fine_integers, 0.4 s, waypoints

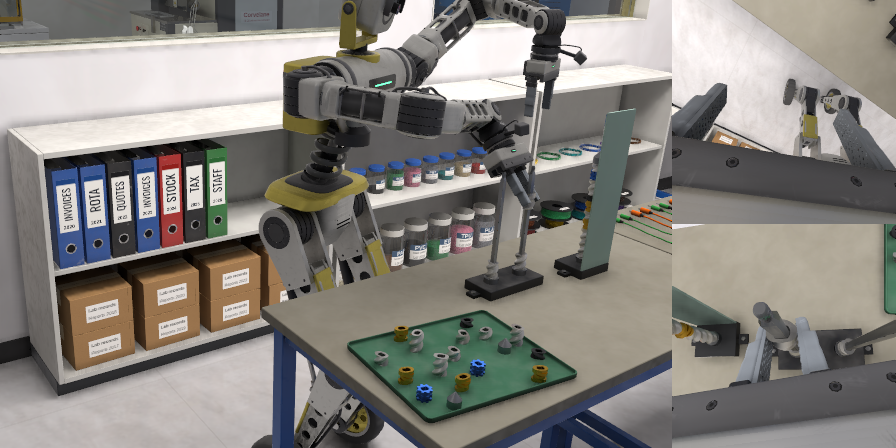R 492 9 200, 66 -13 -74, -19 -98 0, 25. L 378 317 333, 0 0 -100, 0 -100 0, 110. Base. Camera 1030 -1572 741, -51 78 -36, 83 56 4
49218,859,20013,28553,-2804,10950,2515,37825,31681,33252,31414,3,5,11000,0,0,0

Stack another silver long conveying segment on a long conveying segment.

49167,833,11764,28562,-2791,10963,9,37821,31675,33255,31416,2,4,11000,0,-5,-1
